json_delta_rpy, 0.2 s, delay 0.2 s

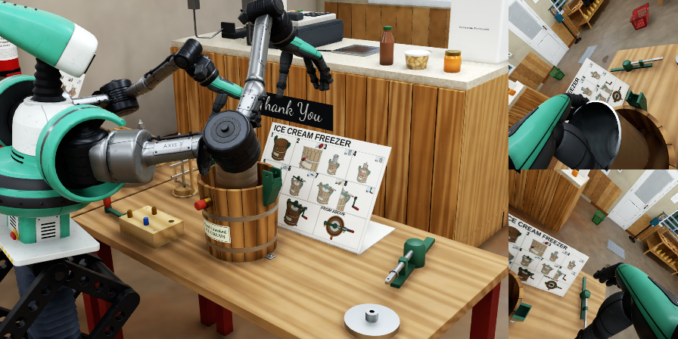R 555 -268 482, 0 0 -100, 100 0 0, 96, tips 15 -12 123, 21 106 124, 4 106 125, -13 107 122, -28 104 102. L 504 -62 356, 1 0 -100, -90 43 -1, 96, tips 16 16 120, 21 -108 122, 4 -105 126, -12 -101 123, -28 -101 104. Base. Camera -370 -1384 846, 54 76 -36, 81 -59 -4

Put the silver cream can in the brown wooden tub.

{"left": {"position": {"x": -0.4, "y": 0.6, "z": -38.3}, "grip": 0.96}}
